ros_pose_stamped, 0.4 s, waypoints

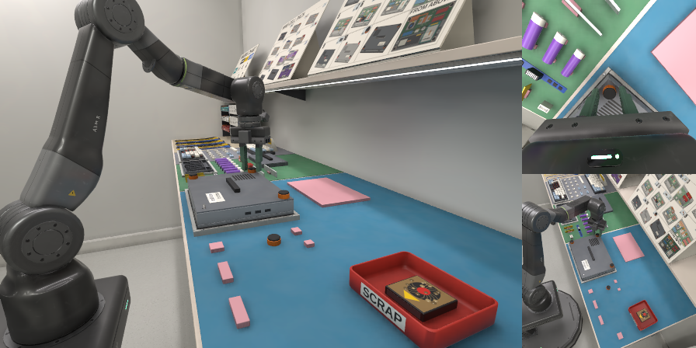R 532 245 64, 0 0 -100, 74 -67 0, 36. Base. Camera 321 -582 256, 27 93 -24, 96 -29 -3
pose: {position: {x: 0.5322, y: 0.2447, z: 0.0643}, orientation: {x: 0.914, y: 0.407, z: -0.002, w: 0.002}}
gripper: {position: 0.0364}
base: {forward: 0.0000, left: 0.0000, turn_left: 0.000}

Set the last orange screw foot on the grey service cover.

pose: {position: {x: 0.5275, y: 0.1940, z: 0.0843}, orientation: {x: 0.744, y: 0.668, z: 0.001, w: 0.000}}
